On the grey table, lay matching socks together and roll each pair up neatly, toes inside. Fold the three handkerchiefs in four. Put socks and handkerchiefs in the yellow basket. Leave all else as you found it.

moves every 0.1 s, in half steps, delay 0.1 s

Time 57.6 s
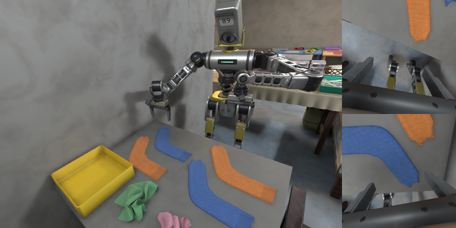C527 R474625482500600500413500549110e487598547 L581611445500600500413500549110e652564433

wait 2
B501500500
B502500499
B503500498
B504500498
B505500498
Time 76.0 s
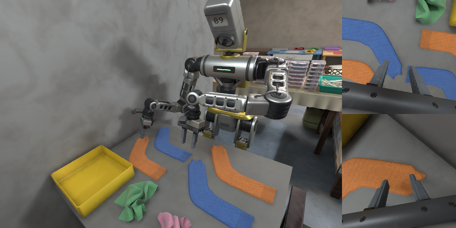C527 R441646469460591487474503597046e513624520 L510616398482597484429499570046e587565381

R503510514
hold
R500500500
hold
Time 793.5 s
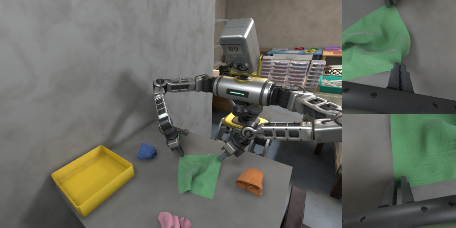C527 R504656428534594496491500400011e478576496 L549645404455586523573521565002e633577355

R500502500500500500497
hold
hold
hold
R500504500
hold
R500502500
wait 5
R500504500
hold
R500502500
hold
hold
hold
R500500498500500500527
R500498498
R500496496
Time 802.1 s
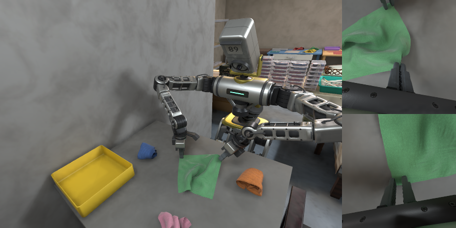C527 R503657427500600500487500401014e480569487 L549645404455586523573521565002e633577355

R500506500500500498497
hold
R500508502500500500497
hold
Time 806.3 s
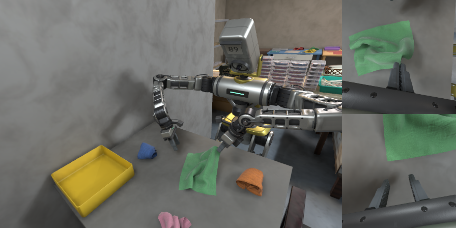C527 R497643431531595491475499403043e477572505 L546629401462589524568509573002e631569356

R496480502494510475500 L493450493505494492500e495472506
R496482502494508475500 L493450493505492492500e491472507
R498482502492508477500 L493448493505492492500e493476505
R500482500492508479500 L493446493505494494500e495478506
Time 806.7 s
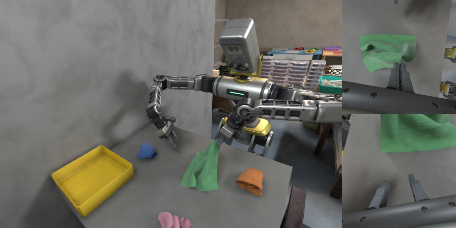C527 R496638431549586483468500405043e477574510 L544616399466590526564502577002e630563357

R498480500492510479500 L493444491e497478506
R498480500492510479500 L493442491e495478508
R500480500492510481500 L493440493e497478508
R500480500492510481500 L495438493e497478508
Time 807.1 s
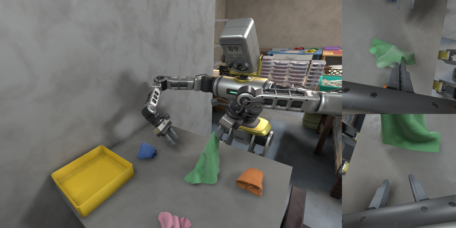C527 R496635431559577475462499408043e478576514 L543606398467591526562500578002e629559358

R500480498490510481500 L495434491e495478508
R500480498490510481500 L495432491e493474509
R500480496490510481500 L493432493e491474511
R500478496490510481500 L493428493e489472513
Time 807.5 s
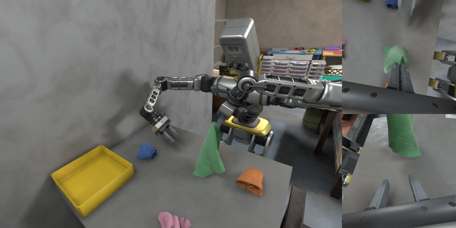C527 R496630431567565464454499411043e478578518 L542590396467591526562500578002e628554360

R500478496490510481500 L493426491e488472515
R500478496492510481500 L495424493e486470517
R500480496492508483500 L495426493e486472517
R502484496493506487500e503514512 L494444495e487478513
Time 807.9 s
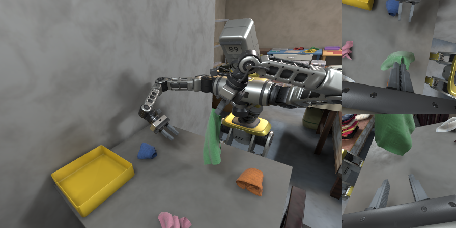C527 R496625430573552455447500415043e479581521 L540574395467591526562500578002e625547363

R502490498495504491500e503516510 L496466496
L498486498
L500496500
hold
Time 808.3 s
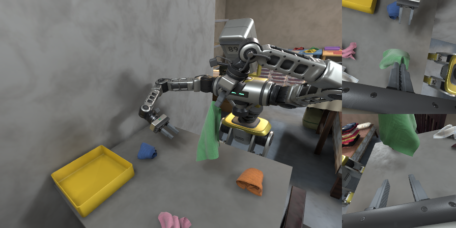C527 R496623430574547452445500416043e479583523 L540567394467591526562500578002e623544365

L500500500
hold
hold
hold
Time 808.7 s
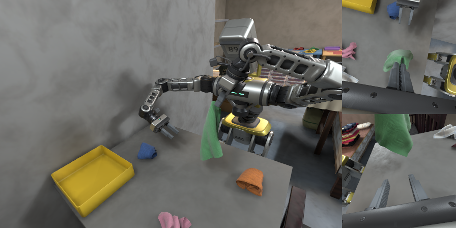C527 R496623430574547452445500416043e479583523 L540567394467591526562500578002e623544365

hold
hold
hold
hold
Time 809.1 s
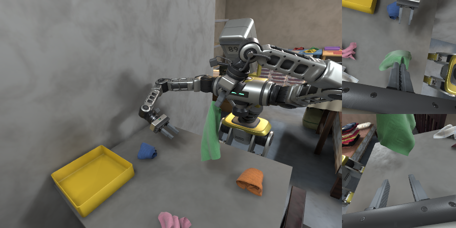C527 R496623430574547452445500416043e479583523 L540567394467591526562500578002e623544365

hold
hold
hold
hold
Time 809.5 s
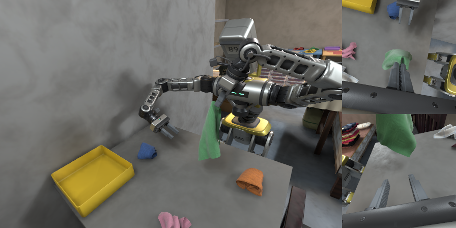C527 R496623430574547452445500416043e479583523 L540567394467591526562500578002e623544365

hold
hold
hold
hold
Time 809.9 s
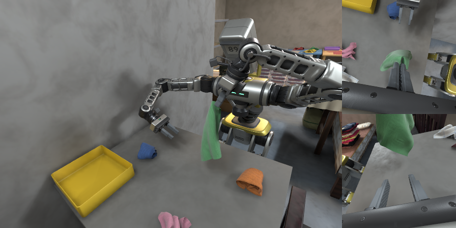C527 R496623430574547452445500416043e479583523 L540567394467591526562500578002e623544365

hold
hold
hold
hold
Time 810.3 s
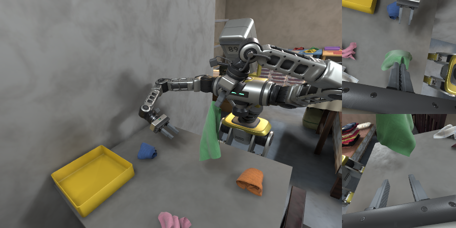C527 R496623430574547452445500416043e479583523 L540567394467591526562500578002e623544365

hold
hold
hold
hold
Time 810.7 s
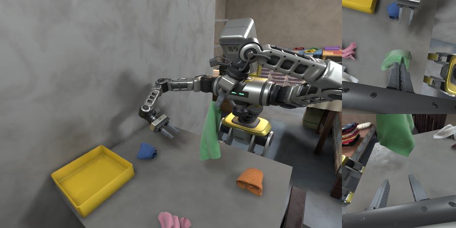C527 R496623430574547452445500416043e479583523 L540567394467591526562500578002e623544365

hold
hold
hold
hold
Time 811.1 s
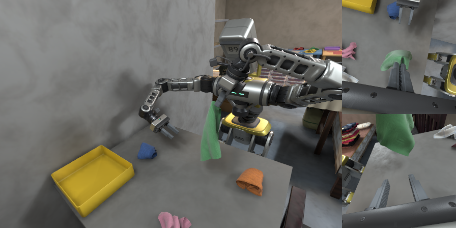C527 R496623430574547452445500416043e479583523 L540567394467591526562500578002e623544365

hold
hold
hold
hold
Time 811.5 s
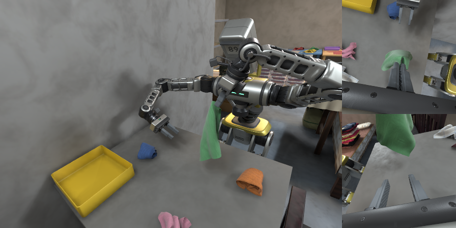C527 R496623430574547452445500416043e479583523 L540567394467591526562500578002e623544365

hold
hold
hold
hold
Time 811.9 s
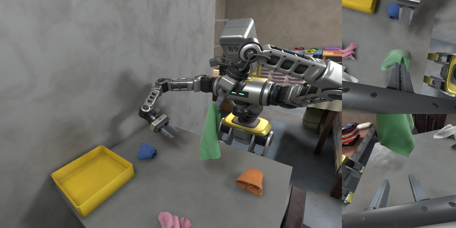C527 R496623430574547452445500416043e479583523 L540567394467591526562500578002e623544365

hold
hold
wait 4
R498498504502500502500 L484500498500498500500
R495498508503498506500 L462500494500496500500
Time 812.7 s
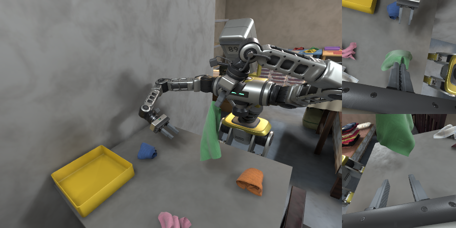C527 R496623430574547452445500416043e479583523 L540567394467591526562500578002e623544365

R491498513507494513500 L431504491500492500500
R490496519508492519500 L407506487500488500500
R488494521510492521500 L399508488500486500500e416494534
R488494521510492521500 L403510488500486502500e422496537
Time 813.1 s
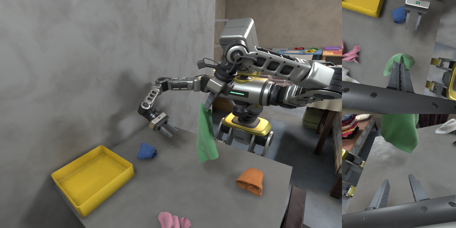C527 R495623432571555457448499414043e479581524 L526568392466591525558499581002e612544369

R488496519510492521500 L411512489500486502500
R490496519510490521500 L419514490500488502500
R490496517510490521500 L427518491498488500500
R490496515510492521500 L434520494498486500500
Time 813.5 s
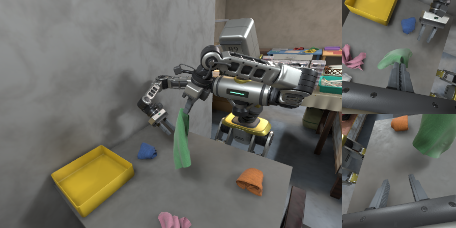C527 R492622437564569465454498411043e479578524 L507570390464591522550499587002e595544377

R492498515512492521500 L442522494500486502500
R493498513512490521500 L450520495500486502500
R495498510510490521500 L458522494500488502500
R495498508510490521500 L466524497500488500500
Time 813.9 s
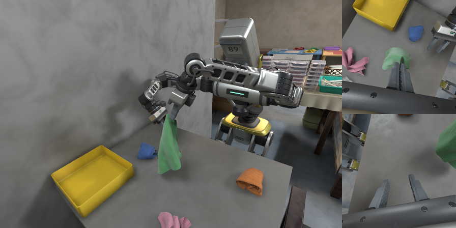C527 R491621440554581475461498408043e479575523 L494575388462591518541499591002e584548384

R497500506510492521500 L478524498500486500500
R498500504510492519500 L488526499500488500500
R500500502507492515500 L498528500500492502500
R500500500505494513500e501484492 L506532501e520500476
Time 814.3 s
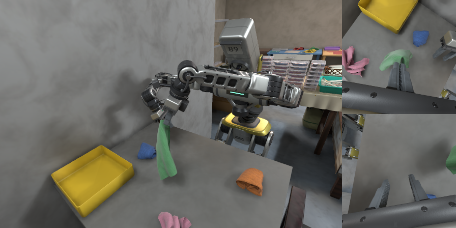C527 R490621441542590485467499406043e479572521 L489580388460591514533500594002e580550387

R500502502503494510500 L516538504
R500502500503494510500 L525542507502500502500
R500502500503494510500 L533548507
R500502498503494510500 L539552508502500502500
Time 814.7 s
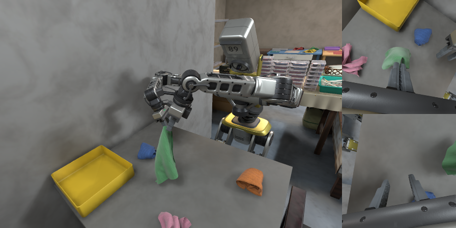C527 R490621442536593489471500404043e479570519 L491587389459590513531500595002e586551380

R500502500501496508500 L545556510
R500504500501496508500 L549558513e548506465
R500504500503494510500 L551560513500500502500e547504468
R500504500503494510500 L553558513e547508470
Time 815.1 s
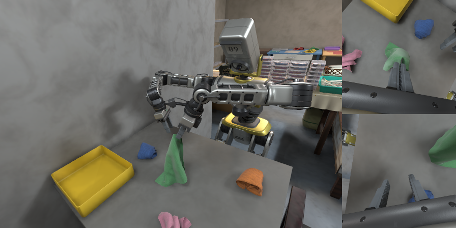C527 R490622441529595492475499403043e479569518 L501600391458589514531500595002e596553371

R502504500503496510500 L555558513502502502500e545512472
R500506500503496510500 L555558513
R500506500503494510500 L553554513
R500504500501494508500 L551552513502500500500
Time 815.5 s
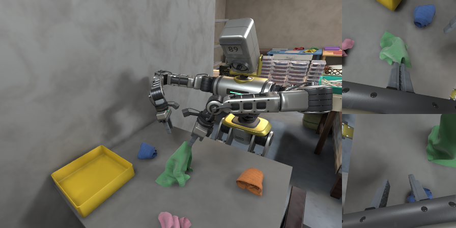C527 R490623441521598495479500402043e479568516 L513613394456589515532500595002e606555365

R500504500501496506500 L549548513502504502500
R500504500502498504500 L547546511500506502500
R502504500502498504500 L547542511500508500500e529510489
R500504500500498504500 L549542513500510500500e531510489
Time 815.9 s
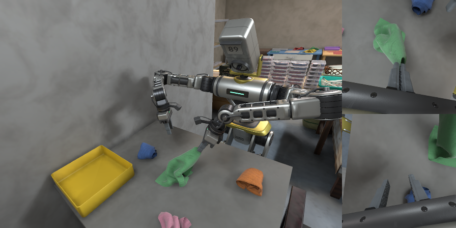C527 R490624441516599497482500402043e479568515 L524623396455588516534500594002e614559361

R500506498500498504500 L549542513500510502500e531514489
R502506498 L549542513502508500500
R502506498502500504500 L551540513502508500500
R502506498502498504500 L553540513500510502500
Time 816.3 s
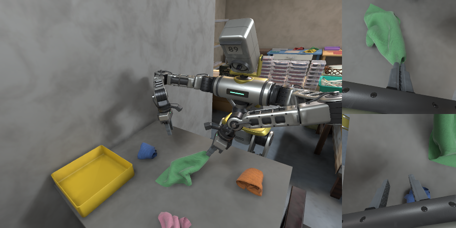C527 R490625441514599497483500401043e479568515 L534632399456587520540500592002e620562359

R502504498500498504500 L553540513500510502500
R502506498500498504500 L553538513502508500500
R500506500 L553536513502508500500
R502506500502498504500 L553534513500508500500e535514495
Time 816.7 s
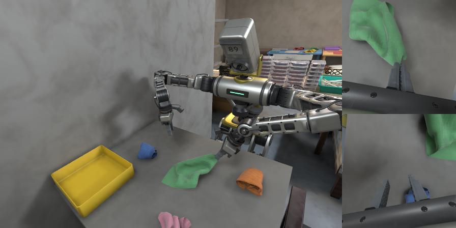C527 R490626441511599498484499401043e479568514 L544640402456587522545500589002e628567357

R502504500 L541526512500508500500
R502504498 L525516509
L512508503500502500500
hold
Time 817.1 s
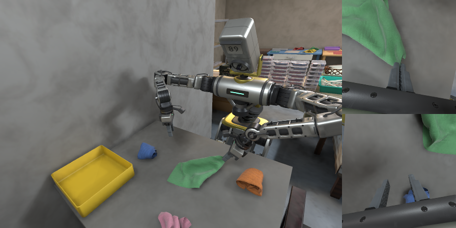C527 R491627441509600498485500401043e479567513 L554646404457587526550500586002e634569356

hold
hold
R503500494500504500464
R507500489500510502500
R514502477502516502500
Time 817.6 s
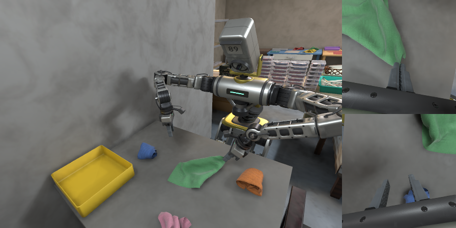C527 R491627440509600498484500401038e478567513 L555647404457587525551500586002e635570356

R519502468502524502500
R520504462502528502500
R520506464502528502500
R519508466502526502500e504488462
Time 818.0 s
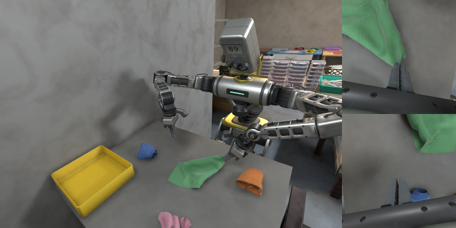C527 R495628434507600498468501405005e478566506 L555646404457587525550500586002e634570356

R519508468500526502500
R517510470500528502500
R515512473502528502500
R515514473502528502500
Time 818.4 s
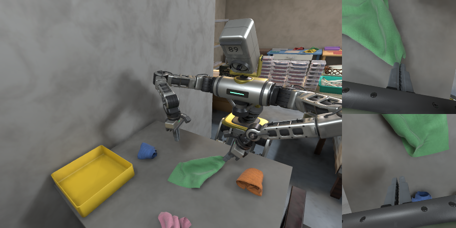C527 R499629427505600498450501413005e479565498 L555646404457587525550500586002e635570356

R514516475502526502500
R514518477502526502500
R514518479502528502500
R512520479500528502500
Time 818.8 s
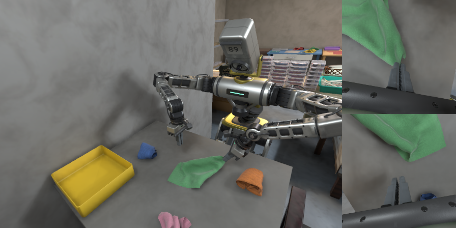C527 R502633422503600499433501425005e480565490 L555646404457587525550500586002e635570356

R510522481500526502500e507500475
R510522483502526502500
R510522485502528502500
R509524487502528502500
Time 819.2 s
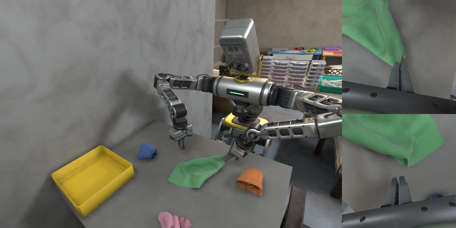C527 R504637418501600499420500441005e482565484 L555646404457587525550500586002e635570356

R507528487500526502500
R507538491500522500500
R507550493500516500500
R505556490500512500500
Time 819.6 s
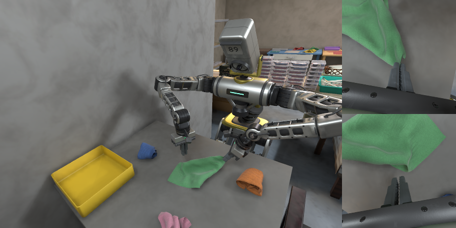C527 R506644415500600500410500457005e483568480 L555646404457587525550500586002e635570356

R505554486500508500500e506520477
R506540484500504500500
R503524486500502500500
hold
